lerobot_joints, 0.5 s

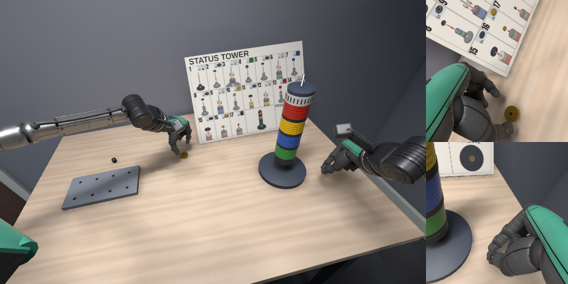R joints 70 42 -72 100 42 -55 74, 593 -66 821, 3 38 -92, 100 -7 0, 0, tips 15 39 124, 18 51 125, 6 44 68, -10 41 61, -21 40 55. L joints 77 78 -82 105 62 -44 32, 542 357 814, 0 1 -100, -100 9 0, 26, tips 15 -18 125, 15 -75 125, 6 -43 74, -10 -40 66, -21 -39 60. Torso joints 202. Base. Head 25 33. Camera 158 37 1256, 66 35 -67, 41 -91 -7
{"right_j1.pos": 69.6, "right_j2.pos": 42.1, "right_j3.pos": -71.9, "right_j4.pos": 100.0, "right_j5.pos": 42.1, "right_j6.pos": -55.4, "right_j7.pos": 73.8, "right_grip.pos": 0, "right_thumb_x.pos": 14.7, "right_thumb_y.pos": 39.1, "right_thumb_z.pos": 124.0, "right_index_x.pos": 17.6, "right_index_y.pos": 50.9, "right_index_z.pos": 125.4, "right_middle_x.pos": 6.2, "right_middle_y.pos": 43.6, "right_middle_z.pos": 68.1, "right_ring_x.pos": -9.9, "right_ring_y.pos": 40.8, "right_ring_z.pos": 60.6, "right_little_x.pos": -21.4, "right_little_y.pos": 39.8, "right_little_z.pos": 55.1, "left_j1.pos": 77.2, "left_j2.pos": 78.4, "left_j3.pos": -81.9, "left_j4.pos": 105.3, "left_j5.pos": 61.9, "left_j6.pos": -44.3, "left_j7.pos": 32.5, "left_grip.pos": 27, "left_thumb_x.pos": 15.3, "left_thumb_y.pos": -18.1, "left_thumb_z.pos": 124.7, "left_index_x.pos": 15.0, "left_index_y.pos": -75.3, "left_index_z.pos": 125.3, "left_middle_x.pos": 6.4, "left_middle_y.pos": -43.5, "left_middle_z.pos": 74.0, "left_ring_x.pos": -9.6, "left_ring_y.pos": -40.4, "left_ring_z.pos": 65.6, "left_little_x.pos": -21.0, "left_little_y.pos": -39.1, "left_little_z.pos": 60.1, "t1.pos": 201.6, "forward.pos": 0.0, "left.pos": 0.0, "turn_left.pos": 0.0, "pan.pos": 24.6, "tilt.pos": 32.8}

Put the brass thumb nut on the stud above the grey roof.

{"right_j1.pos": 69.6, "right_j2.pos": 42.1, "right_j3.pos": -71.9, "right_j4.pos": 100.0, "right_j5.pos": 42.1, "right_j6.pos": -55.4, "right_j7.pos": 73.8, "right_grip.pos": 0, "right_thumb_x.pos": 14.8, "right_thumb_y.pos": 41.5, "right_thumb_z.pos": 123.3, "right_index_x.pos": 17.3, "right_index_y.pos": 47.2, "right_index_z.pos": 124.3, "right_middle_x.pos": 6.2, "right_middle_y.pos": 43.6, "right_middle_z.pos": 68.0, "right_ring_x.pos": -10.0, "right_ring_y.pos": 41.2, "right_ring_z.pos": 61.2, "right_little_x.pos": -21.1, "right_little_y.pos": 39.8, "right_little_z.pos": 55.1, "left_j1.pos": 74.9, "left_j2.pos": 77.5, "left_j3.pos": -82.9, "left_j4.pos": 103.8, "left_j5.pos": 59.6, "left_j6.pos": -41.4, "left_j7.pos": 33.7, "left_grip.pos": 27, "left_thumb_x.pos": 15.2, "left_thumb_y.pos": -19.7, "left_thumb_z.pos": 124.7, "left_index_x.pos": 15.0, "left_index_y.pos": -74.3, "left_index_z.pos": 125.3, "left_middle_x.pos": 6.4, "left_middle_y.pos": -43.6, "left_middle_z.pos": 73.6, "left_ring_x.pos": -9.6, "left_ring_y.pos": -40.4, "left_ring_z.pos": 65.4, "left_little_x.pos": -20.3, "left_little_y.pos": -39.1, "left_little_z.pos": 59.5, "t1.pos": 201.6, "forward.pos": 0.0, "left.pos": 0.0, "turn_left.pos": 0.0, "pan.pos": 24.6, "tilt.pos": 32.8}
